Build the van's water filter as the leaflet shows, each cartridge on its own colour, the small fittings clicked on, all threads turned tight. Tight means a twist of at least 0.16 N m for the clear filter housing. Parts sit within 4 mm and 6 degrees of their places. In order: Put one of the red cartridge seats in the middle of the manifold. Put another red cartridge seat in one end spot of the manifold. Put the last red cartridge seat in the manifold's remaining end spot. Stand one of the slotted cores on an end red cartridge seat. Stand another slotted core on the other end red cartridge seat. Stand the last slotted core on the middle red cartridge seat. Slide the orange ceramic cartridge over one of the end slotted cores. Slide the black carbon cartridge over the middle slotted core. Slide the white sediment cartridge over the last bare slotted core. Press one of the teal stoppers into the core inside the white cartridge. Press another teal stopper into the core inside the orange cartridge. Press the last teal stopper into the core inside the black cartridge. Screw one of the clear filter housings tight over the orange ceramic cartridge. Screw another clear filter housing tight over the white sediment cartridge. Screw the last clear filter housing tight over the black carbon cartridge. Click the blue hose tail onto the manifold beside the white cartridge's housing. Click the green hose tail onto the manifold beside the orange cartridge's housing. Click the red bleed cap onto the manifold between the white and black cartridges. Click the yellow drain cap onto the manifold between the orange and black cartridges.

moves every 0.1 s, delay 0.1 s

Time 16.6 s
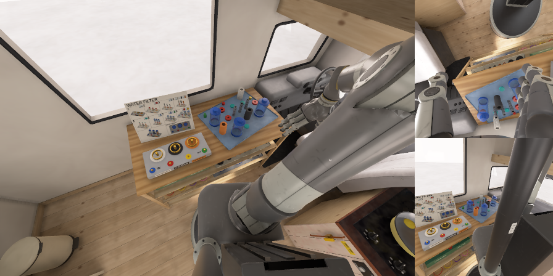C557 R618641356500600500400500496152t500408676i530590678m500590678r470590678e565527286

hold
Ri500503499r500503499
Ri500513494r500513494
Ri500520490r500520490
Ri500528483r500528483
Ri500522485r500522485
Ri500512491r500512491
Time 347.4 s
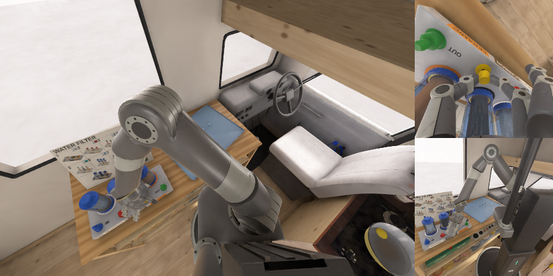C557 R408703283480598506467499406019t500479675i530596675m500521678r470597675e472552296

R501512499
R499506500
R500504499
hold
hold
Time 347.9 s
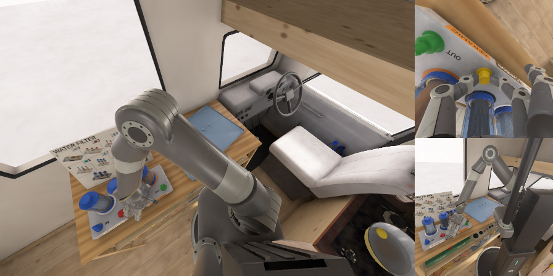C557 R408706283479598506466499406019t500479675i530594676m500521677r470595676e469553295

R499508499
R499511499
R499510499
R499510499
hold
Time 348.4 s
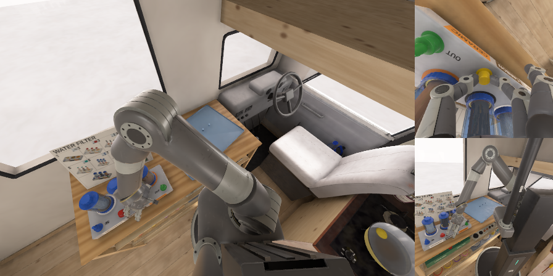C557 R408707283479598506466499406019t500478675i530594676m500521677r470595676e469554294

hold
hold
R499504499t500518493m500471488
R499499498t500499500m500499500
R499498499t500499500m500501500
R499498499t500498500m500502500
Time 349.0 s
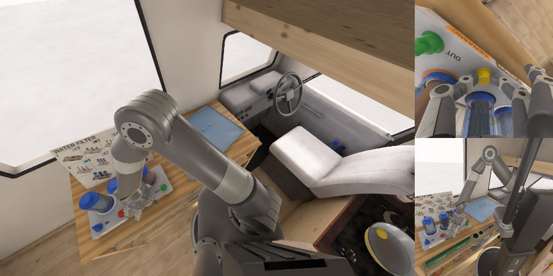C557 R409706283480598506466499406021t500477675i530594676m500521678r470595676e470553294

R499491499t500498500m500503500
R499480500t500493500i500509496m500508500r500509496
R501466500t500487500i500519490m500512500r500519490
R502456501t500489500i500520489r500520488
R500449501t500493500i500516489m500507500r500516489
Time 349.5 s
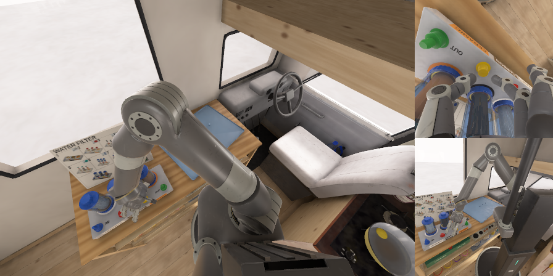C557 R409698282480598506466499406036t500469675i530603673m500529678r470603672e476548296

R500447500i500511491r500512490
R501449500i500505496r500509493
R501454500r500506495
R500465500i500504497
R499478500i500505496r500501499
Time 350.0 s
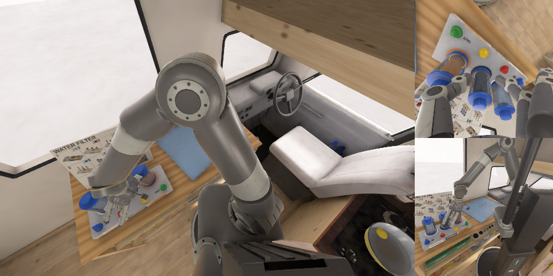C557 R409672283479598506467499406050t500462676i530617663m500536678r470623658e494536296

R499489500i500505496
R500497500
hold
hold
hold
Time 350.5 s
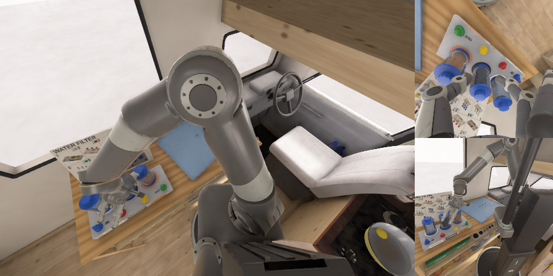C557 R409664283480598506467499406050t500462676i530624657m500536678r470624657e498534295

R500509500500500498500t500504500m500496500
R500518500
R499523500500500498500t500504500m500496500
R499523501500500497500t500504500m500496500
R500524500499500497500t500504500m500496500
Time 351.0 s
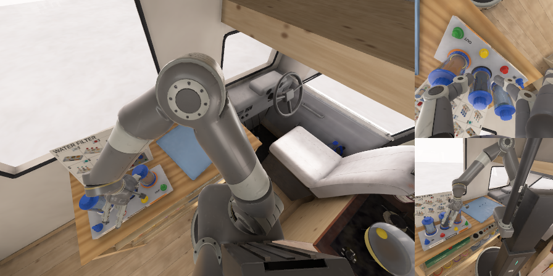C557 R409670283483598506466500406043t500466676i530624657m500532678r470624657e493537297

R500524500499500498500t500504500m500496500
R500524500499500498500t500504500m500496500
R500524500499500498500t500504500m500496500
R500524500499500498500t500504500m500496500
R499524500499500498500t500504500m500496500
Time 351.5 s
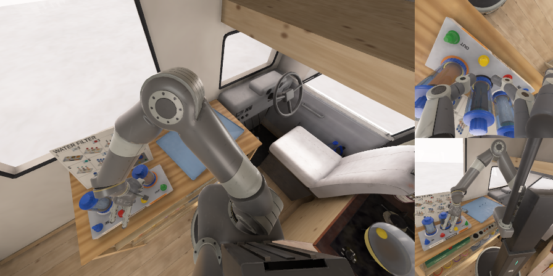C557 R409686283488599504466500406031t500471675i530625657m500526678r470624657e483545301

R500524500499500498500t500504500m500496500
R500523500500500498500t500504500m500496500
R500521501500500498500t500504500m500496500
R500519500499500498500t500504500m500496500
R500511500t500504500m500496500
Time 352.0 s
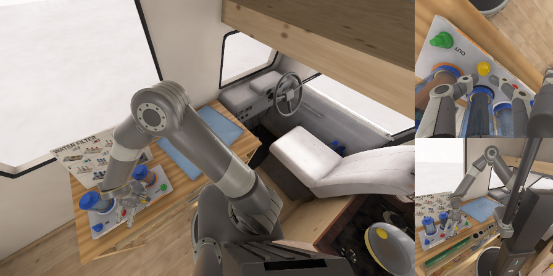C557 R408698283493600503466500406020t500477675i530625657m500520678r470624657e474553303

R500503500t500504500m500496500
Rt500504500m500496500
Rt500504500m500496500
Rm500496500
Rt500504500m500496500
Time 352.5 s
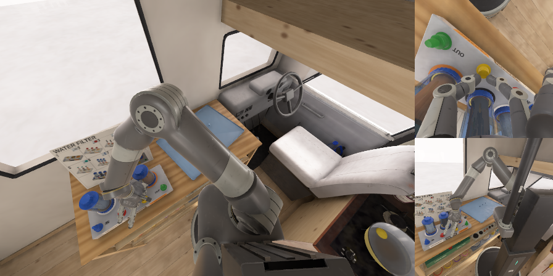C557 R408700283493600502466500406009t500482675i530624657m500514678r470624657e473556304

Rm500496500
Rt500504500m500496500
Rm500496500
Rt500504500m500496500
hold
R500503500t500504500
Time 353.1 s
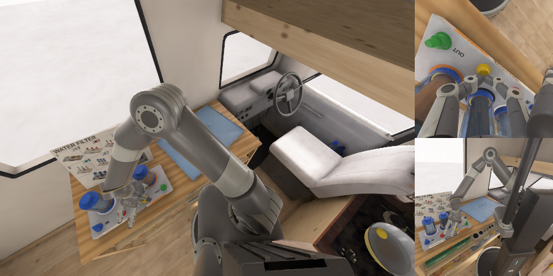C557 R408700283493600502466500406000t500487675i530624657m500509678r470624657e473556304

R500506500t500503499i500499501m500493497r500500501
R500508500i500495504m500494498r500494505
R501509500i500494505r500493506
R501513500t500505498m500492497r500496504
R501517501i500496503m500492497
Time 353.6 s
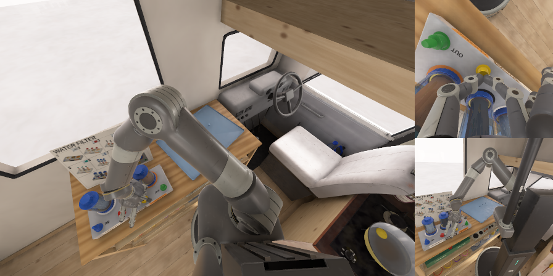C557 R408702283493600502466500406000t500488676i530620660m500508678r470617663e471557304

R501519501i500498502r500505496
R501521501t500505499i500499501
hold
Ri500501499
hold
Ri500500499
hold
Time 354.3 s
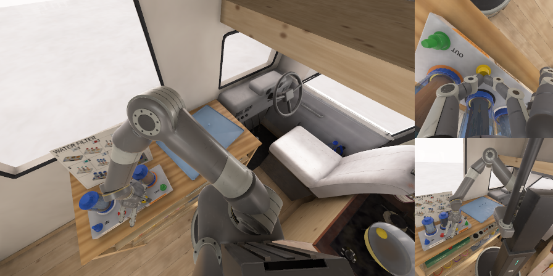C557 R407702283493600503466501406000t500488675i530618662m500507676r470621661e470557303

hold
R501509500t500502500i500501500m500495499
R501500500t500491501i500504498m500508501r500502498
R501498500t500479501i500506496m500523501r500503497
R501497500t500476501i500505495m500528501r500504496
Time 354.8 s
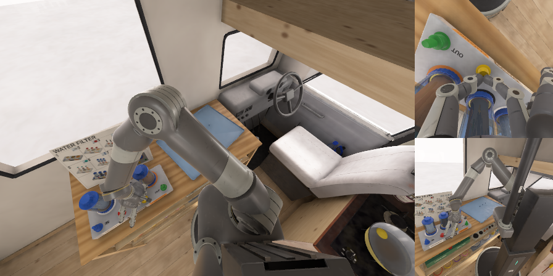C557 R409701283494600503466500406002t500484675i530621661m500510677r470621661e472556303

R500490500i500503497
R499481501i500503497
R500467500r500503497
R501456500
R501449500i500505496
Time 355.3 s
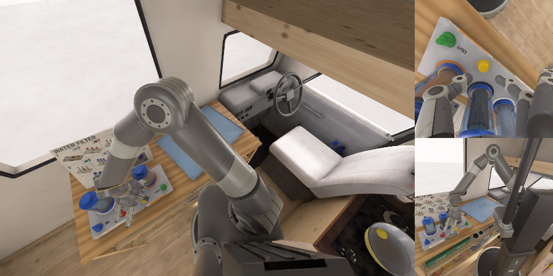C557 R408690283493600502466500406049t500463676i530622660m500535678r470620661e477551303

R500447501r500503497
R500449500i500502498e526481496
R500455500r500503497
R500466501r500507494
R500478500r500507494
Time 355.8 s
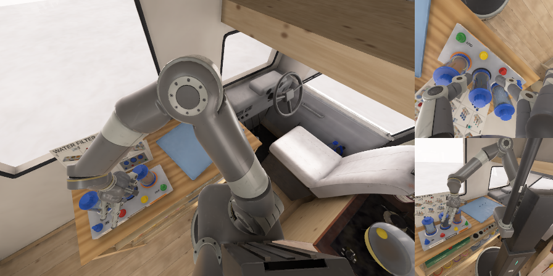C557 R408663283493600502466500406050t500463676i530625657m500536678r470618663e492539300

R500489499r500508493
Rr500503497
hold
hold
hold
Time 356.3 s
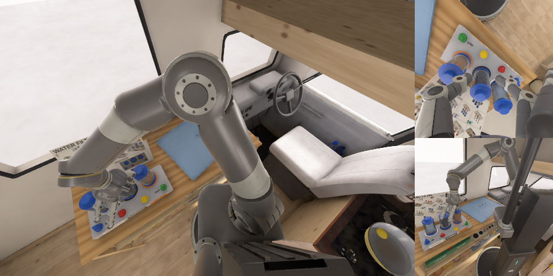C557 R408659283493600502466500406050t500463676i530625657m500536678r470624657e495537299

hold
hold
hold
hold
hold
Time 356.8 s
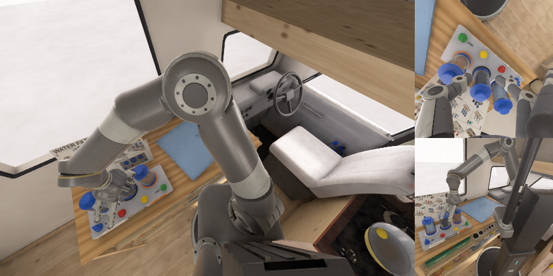C557 R408659283493600502466500406050t500463676i530625657m500536678r470625657e495537299

done
